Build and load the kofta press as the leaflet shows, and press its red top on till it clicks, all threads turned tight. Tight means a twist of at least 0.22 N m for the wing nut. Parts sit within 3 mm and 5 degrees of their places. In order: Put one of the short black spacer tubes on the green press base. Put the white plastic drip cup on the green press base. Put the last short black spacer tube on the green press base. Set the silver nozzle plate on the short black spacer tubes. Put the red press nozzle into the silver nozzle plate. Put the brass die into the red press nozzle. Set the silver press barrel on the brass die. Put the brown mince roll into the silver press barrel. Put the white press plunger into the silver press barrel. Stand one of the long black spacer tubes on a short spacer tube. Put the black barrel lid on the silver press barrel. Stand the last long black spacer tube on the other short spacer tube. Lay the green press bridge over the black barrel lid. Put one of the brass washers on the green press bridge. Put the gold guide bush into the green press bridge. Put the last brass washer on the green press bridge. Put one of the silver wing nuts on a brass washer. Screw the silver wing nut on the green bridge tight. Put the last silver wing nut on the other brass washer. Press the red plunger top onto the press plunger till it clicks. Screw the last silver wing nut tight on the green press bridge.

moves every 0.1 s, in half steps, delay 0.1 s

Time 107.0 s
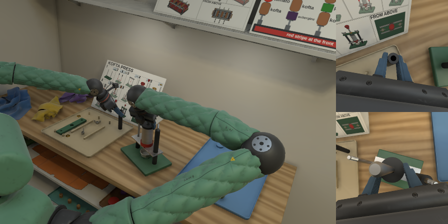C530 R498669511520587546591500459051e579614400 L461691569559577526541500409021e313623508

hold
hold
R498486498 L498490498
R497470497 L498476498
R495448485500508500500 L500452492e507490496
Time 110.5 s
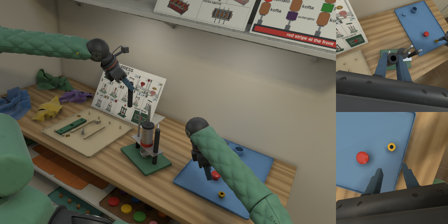C530 R565688459536593497492500400044e595654346 L478629520560576524537500407021e320587485

R547534490500518502500e479438468
R565548488501524504500e470414466
R561542487502524502500e478442482
R540528493502516502500
R520514498
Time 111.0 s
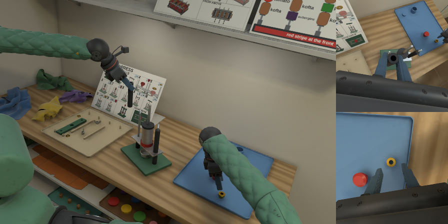C530 R578698457533594491474500403044e590640339 L477629520560576524537500407021e320588485

R506504499500502500500
hold
hold
hold
hold
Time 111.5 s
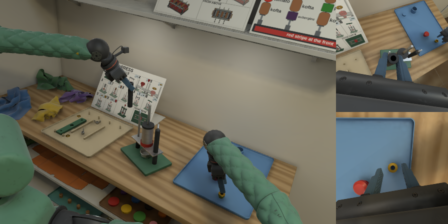C530 R580700456533594490472499404044e590640339 L478629520560576524537500407021e320588485

L511498504
L524500509
L540502514
L547502518
L538508514
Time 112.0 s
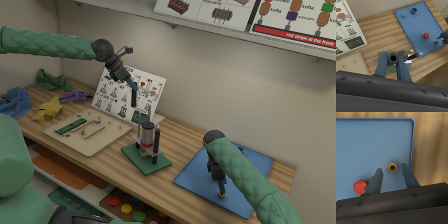C530 R580700457533594490472499404044e590640339 L484630523560577524537500407021e328588488

L523514509
L507516503
L500514500
L498516498e514506507
L498522498e512506508
